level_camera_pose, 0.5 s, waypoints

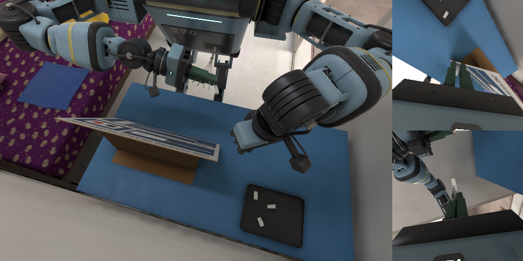R 43 419 351, 95 20 -24, -19 98 6, 1. L 120 457 172, -12 99 2, -95 -11 -30, 10. Base. Camera 699, 0 90 43, 100 0 0
R511605338595520476481598506001 L530614293488599502405489470010 B500500500

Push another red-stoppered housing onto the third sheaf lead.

R511605338595521476480598506000 L507604314482598504404481522000
